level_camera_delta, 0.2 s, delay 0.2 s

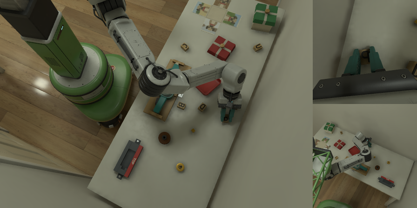R 233 1135 327, -5 82 -57, -100 -1 8, 25. Base. Camera 1165, -7 94 33, 100 7 0

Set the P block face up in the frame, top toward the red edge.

R500489500500500500475
